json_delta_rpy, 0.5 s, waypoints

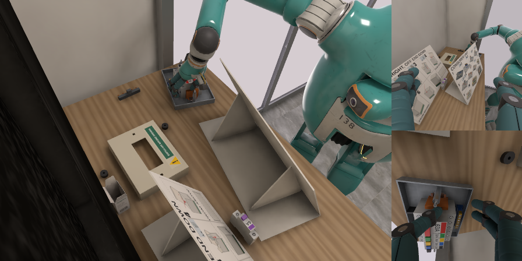R 224 -535 71, -3 -29 -96, 90 -43 10, 51, tips 0 -34 146, 12 34 146, -12 34 147. L 452 117 413, -9 -91 -40, -100 10 0, 126, tips 0 75 145, 12 -74 147, -12 -74 147. Base. Camera 818 -150 739, -55 -30 -78, -55 83 7

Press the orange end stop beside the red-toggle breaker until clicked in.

{"right": {"position": {"x": -3.4, "y": -1.4, "z": -11.8}, "thumb": {"thumb_x": 0.0, "thumb_y": -0.8, "thumb_z": -0.4}, "index": {"index_x": 0.0, "index_y": 0.1, "index_z": -0.1}, "middle": {"middle_x": 0.0, "middle_y": 0.3, "middle_z": 0.0}}, "base": {"forward": 0.0, "left": -0.1, "turn_left": 0.0}}
